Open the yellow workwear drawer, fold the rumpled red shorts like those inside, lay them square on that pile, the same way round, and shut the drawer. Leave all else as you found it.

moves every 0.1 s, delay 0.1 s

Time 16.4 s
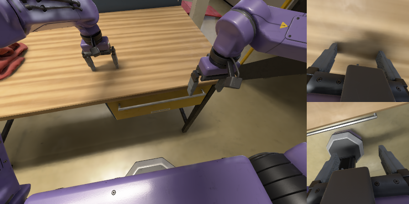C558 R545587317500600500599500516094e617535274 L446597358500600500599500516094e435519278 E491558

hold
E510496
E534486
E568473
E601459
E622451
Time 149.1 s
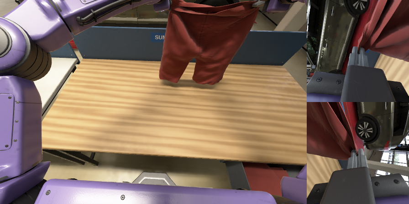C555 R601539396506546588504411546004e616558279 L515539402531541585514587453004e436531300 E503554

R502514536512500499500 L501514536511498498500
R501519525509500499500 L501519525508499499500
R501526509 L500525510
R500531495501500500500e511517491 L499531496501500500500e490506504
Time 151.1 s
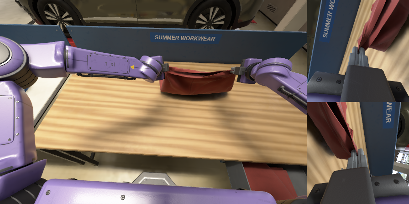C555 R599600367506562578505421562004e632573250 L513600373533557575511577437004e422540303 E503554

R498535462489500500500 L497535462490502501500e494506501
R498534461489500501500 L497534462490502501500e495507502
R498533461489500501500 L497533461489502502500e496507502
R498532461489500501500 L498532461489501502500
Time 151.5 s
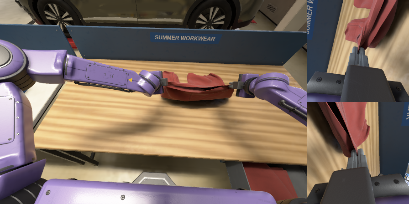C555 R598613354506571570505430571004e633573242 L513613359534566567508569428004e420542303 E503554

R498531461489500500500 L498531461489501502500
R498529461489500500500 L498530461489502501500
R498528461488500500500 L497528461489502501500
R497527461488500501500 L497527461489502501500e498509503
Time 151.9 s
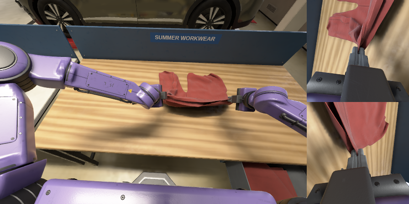C555 R597623340505580560505439579004e634572234 L512624346534575557505559419004e419543304 E503554

R498526462488500501500 L497526462489502501500e499508503
R498526462489500501500 L498525462489502501500e499509503
R498525463489500500500e498496486 L498524463489502501500
R498524463489501500500e498495487 L498524463490502501500
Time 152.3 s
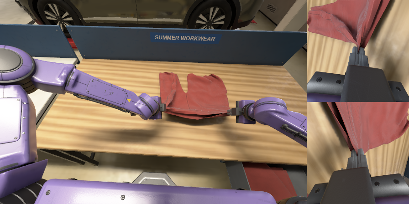C555 R596633327504587549506451587004e634571228 L511633332534582546503548412004e419546305 E503554

R498522464489500500500e498493489 L497523464490502501500
R498522464489500501500 L497523464490502501500
R498521465489500501500 L498521465490502501500
R498520466490500501500 L498520465490502501500
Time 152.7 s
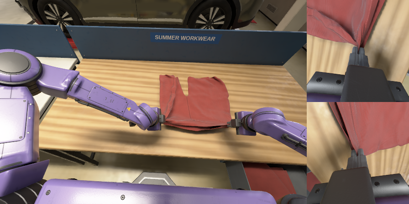C555 R596641314504593537506463593004e633569223 L510641319534587535500537407004e419549306 E503554

R498518467490500500500 L498519466490502500500
R498517467490500500500 L498517467491501500500
R498515467490500500500 L498515468491501501500
R498513467491500501500 L498513468491502501500e503509503
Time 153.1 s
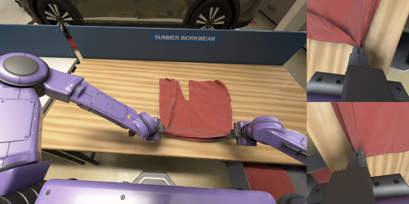C555 R595648302503597526507474596004e633568220 L509648308534591524499526403004e421552308 E503554

R498512468491500501500 L498511468491502501500e502510503
R499511469491500500500 L498511469492502500500
R499510471492500500500 L498509470492501500500
R499509474492500500500 L498509472493501501500
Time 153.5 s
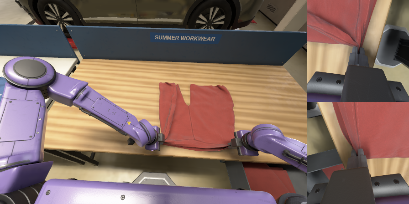C555 R594652291502599516507484599004e632566216 L509652297534593514496516401004e422556309 E503554

R500507483 L499505481495501501500
hold
hold
R500500500 L499500500
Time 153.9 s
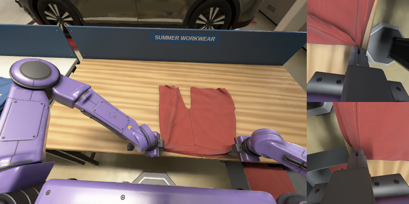C555 R594654286502599510507490599004e631565214 L508654290533594508495510401004e423557310 E503554

L499500500
R500500499499500500500
R499503497497500500500
R499507495494500500500
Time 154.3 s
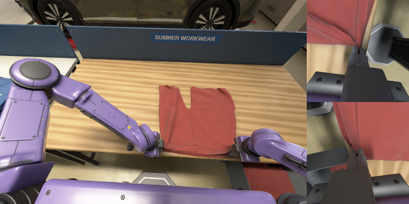C555 R594654286502600510507490599004e631565214 L508654290533594508495510401004e423557310 E503554

R499511494493500500500
R499512494492500501531
R499509496
hold
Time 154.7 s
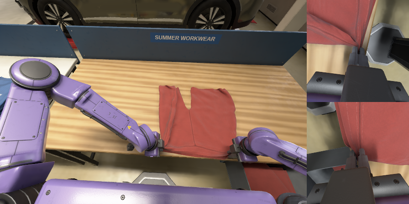C555 R594658284501600501507498600024e632566218 L508654290533594508495510401004e423557309 E503554

hold
R500498500500500499505
R501493499
R503487499500500500500
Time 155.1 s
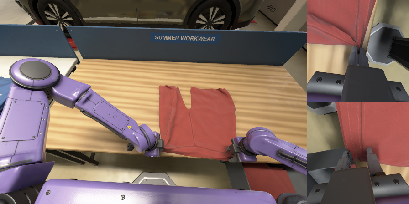C555 R594659283502600500507500600040e633567219 L508654290533594508495510401004e423557310 E503554

R505480502
R506475507
R507471513
R508471516500502500530
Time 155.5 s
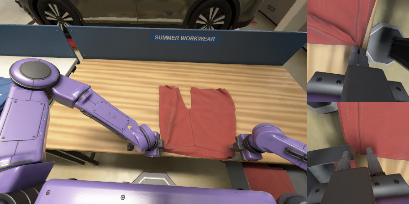C555 R595651285501600500507500600040e632566216 L508654291533594508495510401004e423557310 E503554

R508471521501508501500
R509472524502515502500
R510474530503521502500
R511476534503523502500
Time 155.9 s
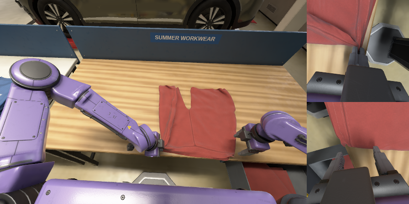C555 R599641292500600502518498598070e632566216 L508654290533594508495510401004e423557309 E503554

R511480540503523503500
R512483544503523503500
R513487548503523503500
R513490551503523502500
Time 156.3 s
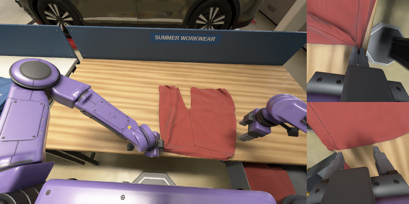C555 R602635304498600505542496591070e633569224 L508654290533594508495510401004e423557310 E503554

R512494553503523502500
R511496553503523502500
R511500553504523502500
R510502552504523502500e493514538
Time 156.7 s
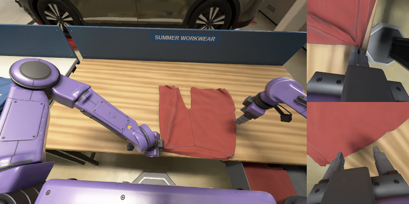C555 R607632325496600509569496572070e634572238 L508654290533594508495510401004e423557309 E503554

R509504550504523502500
R508506548504523503500
R508507547504523502500
R508507546504523502500
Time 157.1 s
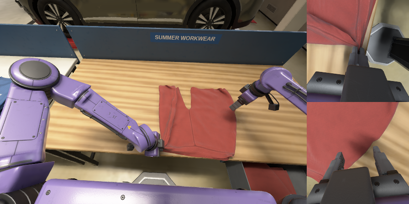C555 R610633342496599514586496550070e631577251 L508654290533594508495510401004e423557309 E503554

R507508543504523502500
R506509540504523502500
R505509538504523502500
R505509536504523502500
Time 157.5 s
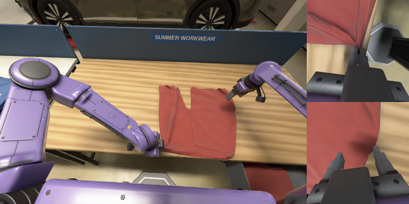C555 R613636357498598519597498524070e627579263 L508654290533594508495510401004e423557309 E503554

R505509533504523502500e485508525
R504507529504521502500
R503505519502515501500
hold
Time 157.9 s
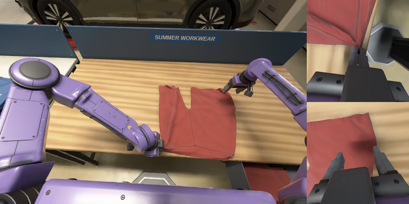C555 R614639369500597522600500497070e622582272 L508654290533594508495510401004e423557309 E503554

hold
hold
hold
hold
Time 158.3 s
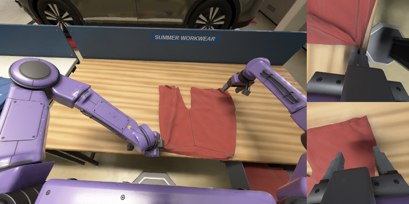C555 R615639370501597523600500493070e620582274 L508654290533594508495510401004e423557309 E503554

R508505501502501501490
R517510502503503503500
R525515503504504504500
R527518504504505504500
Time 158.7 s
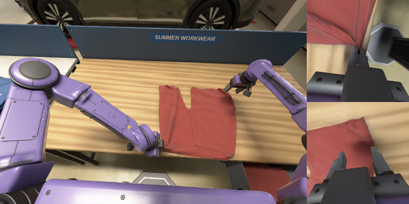C555 R618641371500597525600502491060e621582273 L508654290533594508495510401004e423557309 E503554

R525522505504505504500
R521526505504505504500
R514530505e494513504
R509531505e491515506
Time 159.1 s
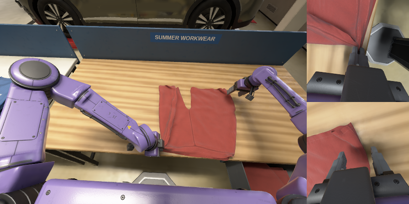C555 R627649372496596529599508485060e620585273 L508654290533594508495510401004e423557309 E503554

R505531504
R502527504500500500490
R499518502
R496508501501500500484
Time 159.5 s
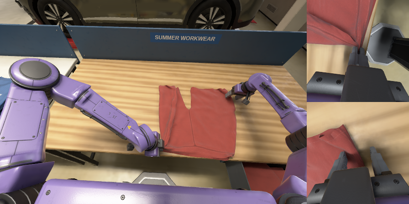C555 R628660374496595530598509485049e617590276 L508654290533594508495510401004e423557309 E503554

R494504501
R491504501500500500489
R489503501
R488503501499500501488
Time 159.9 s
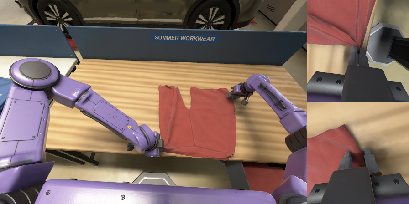C555 R628660374498595531599507484032e617590277 L508654291533594508495510401004e423557310 E503554

R487502502
R492502500500500502490
R493502500500500501490
R496502500500500500494
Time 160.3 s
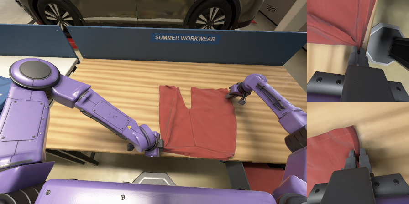C555 R625660374497595530598508484012e617590277 L508654290533594508495510401004e424557310 E503554

R495501500500500500494
R495501500500500500495
R496502500500500500495
hold
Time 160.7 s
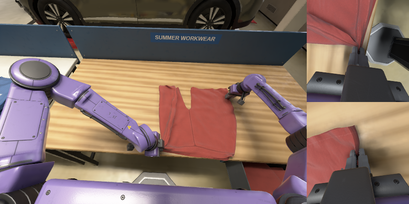C555 R623660374497595531598509484008e617590276 L508654290533594508495510401004e423557310 E503554

hold
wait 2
R500494499500500505500
R499485499500500510500
R499476499500500514500
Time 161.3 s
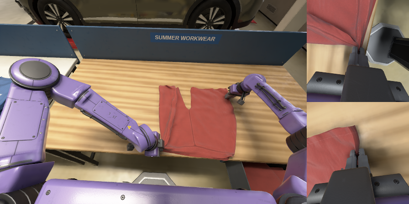C555 R623659374494595531598511484008e617590276 L508654290533594508495510401004e423557309 E503554

R497470498501499515500e504496497
R495469498501499514500e504496496
R494469498501500514500e504495497
R493473498501500514500e503496499
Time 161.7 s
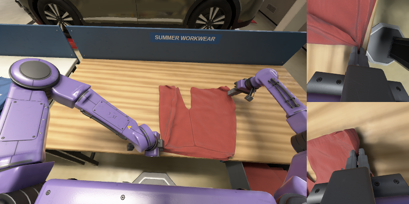C555 R622649374478592532595528485008e619588275 L508654290533594508495510401004e423557310 E503554

R494476499501500514500
R496485499
R498493500500500505500
R499498500
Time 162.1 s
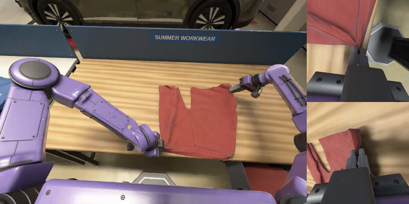C555 R620642373465588532590542486008e619587274 L508654290533594508495510401004e423557309 E503554

hold
hold
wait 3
R502507500
R504514500
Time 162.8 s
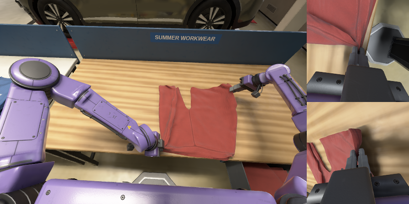C555 R620642373464587532589542485008e619587274 L508654290533594508495510401004e423557309 E503554

R506522501
R506525501
R506527501
R506526501
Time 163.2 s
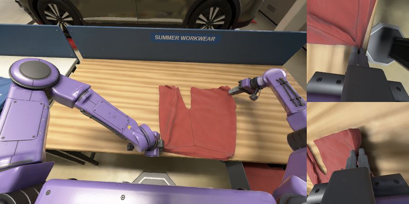C555 R622649374464587532589542486008e617589276 L508654290533594508495510401004e423557309 E503554

R506524502
R505521502500500499522
hold
R502503500500500499528
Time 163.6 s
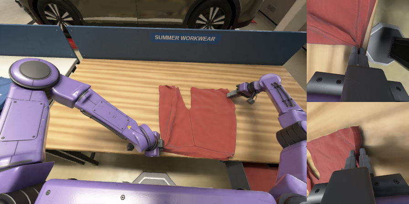C555 R624657374464587532589542486012e613591280 L508654290533594508495510401004e423557309 E503554

R506494499
R511490500
R513480499501499497500
R511471498501498494500e513490489
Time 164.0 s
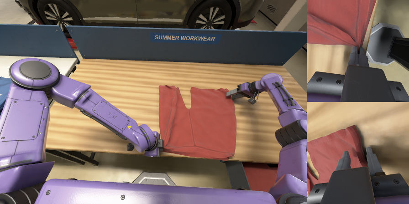C555 R626656374464588532590542486040e612591281 L508654290533594508495510401004e423557309 E503554

R507465496501497491500e518488484
R502464497501496490525e516487485
R493467497501496490500e516487484
R483471498501496491500
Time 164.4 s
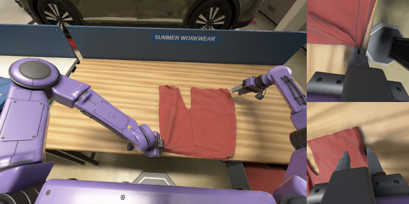C555 R628644373473591532594532490057e618587277 L508654291533594508495510401004e423557310 E503554

R470474498501497491500
R459477498501496491500
R447483498501496490500
R440486499501496491500e501496499
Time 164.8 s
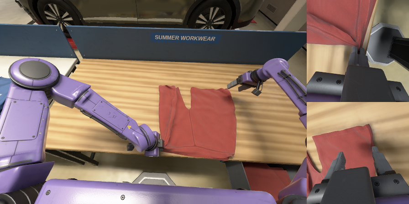C555 R618635373482593533598521494065e622583271 L508654290533594508495510401004e423557309 E503554

R435490500501496491500e496499506
R435491501501496491500e492502511
R436493501501496490500
R438494502501497491500
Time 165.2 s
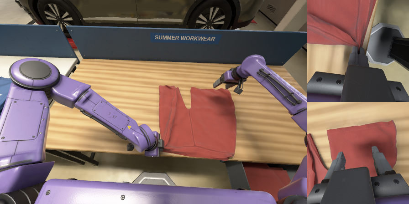C555 R598632373491594533599511498065e622582272 L508654290533594508495510401004e423557309 E503554

R441496503501497491500
R444498504501496491500e479499525
R447500505e477502525
R450503506e475504525
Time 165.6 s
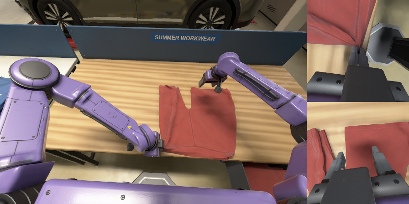C555 R575630374501594534600498503065e616581280 L508654290533594508495510401004e423557309 E503554

R453505507e475503523
R454508508e474505521
R456510508
R457512508
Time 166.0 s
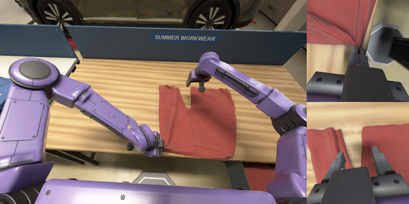C555 R558632377502594534600497504065e607582289 L508654290533594508495510401004e423557309 E503554

R460512508
R462512508e472506516
R465512508e472508514
R469512507
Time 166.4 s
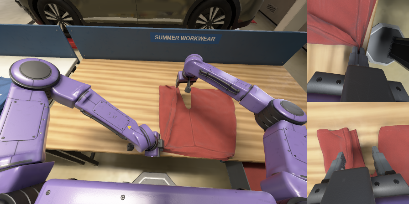C555 R545636379502594534600497504065e597583295 L508654290533594508495510401004e423557309 E503554

R479508505501500500500
R490504502
hold
hold
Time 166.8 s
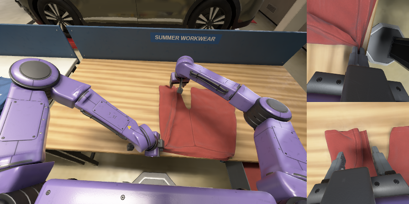C555 R537639381502594535600496504065e590585298 L508654290533594508495510401004e423557309 E503554

hold
R499506504500501500495
R497512507500502500500
R495518511500502501500
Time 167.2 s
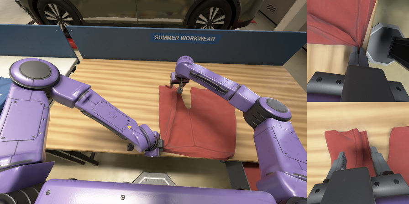C555 R537640382502594535600496503060e590585299 L508654290533594508495510401004e423557310 E503554

R494520512500502501500
R495523512500503501500
R496524511e482513503
R498525510
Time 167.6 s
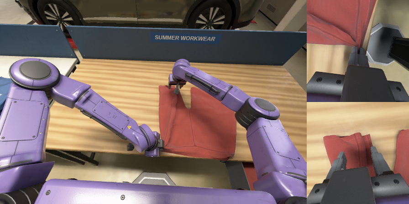C555 R535648386502594534600497500060e584587300 L508654290533594508495510401004e423557309 E503554

R499525509
R501523508
R500520505
R501512503
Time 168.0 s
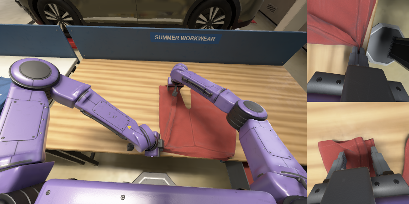C555 R534656389503594534600498499060e579591301 L508654290533594508495510401004e423557309 E503554

hold
hold
R500500500500501500490
hold
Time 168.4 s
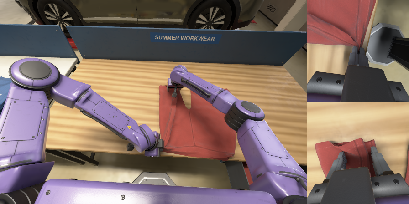C555 R535659390502594534600498499055e577592301 L508654290533594508495510401004e423557309 E503554

hold
hold
R500499500500500500490
hold
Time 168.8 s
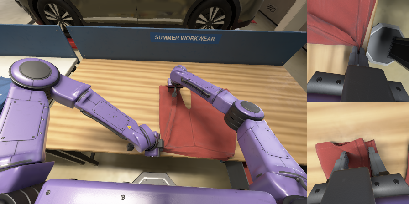C555 R535659390503594534600498499040e577592301 L508654290533594508495510401004e423557309 E503554

hold
hold
R499500500500500500490
hold
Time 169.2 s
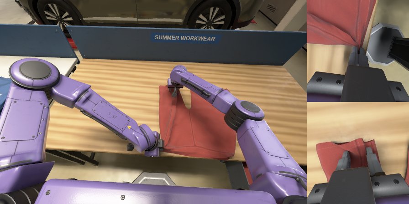C555 R535658390503594534600498499030e577592301 L508654290533594508495510401004e423557309 E503554

hold
hold
R500500500500500500490
hold
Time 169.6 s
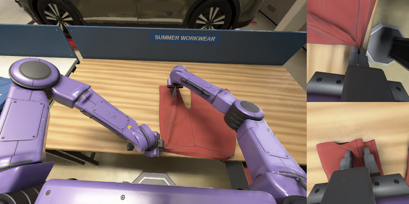C555 R534659390503594534600498499020e577592301 L508654290533594508495510401004e423557309 E503554

hold
R499500500
R499500500501500500490
R499500500501500500490
hold
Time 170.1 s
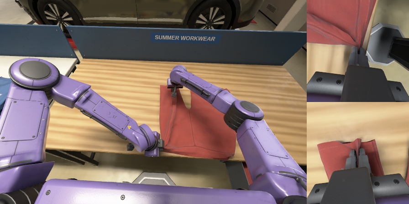C555 R534659390503594534600498499010e577592301 L508654290533594508495510401004e423557309 E503554

hold
R500500500500500500495
R500500500500500500495
hold
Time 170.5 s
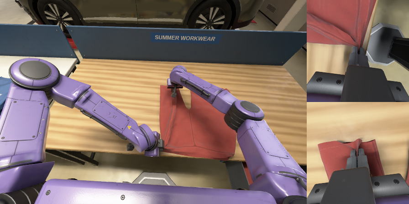C555 R534659390503594535600498499006e577592301 L508654290533594508495510401004e423557309 E503554

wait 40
R502491500 L502496500501503499500
R503481499 L505491500502507499500
R505472499499500500500e510490500 L507487500504511499500
R506470498e511490499 L508485500504513500500
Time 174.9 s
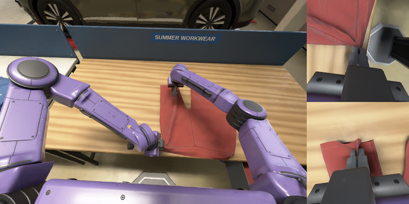C555 R535655390503594535600498499006e578591301 L509652291534594508490512401004e423556309 E503554

R508469498e511490499 L509484500505514501500
R509467499500500500500e513487499 L510483501505515502500
R509467498e513487499 L511483500506516501500
R511467498e514488497 L512483500506517501500
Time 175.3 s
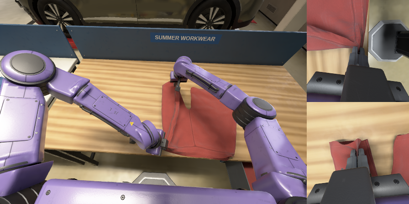C555 R538644389502594534600498499006e582587301 L513646291535594508473518405004e425551308 E503554

R513468498501500500500 L513483500506517501500
R515470498 L515483500507518500500
R517473498502500500500 L516484500507519500500e509493498
R519475498 L518484499508520500500e507496500
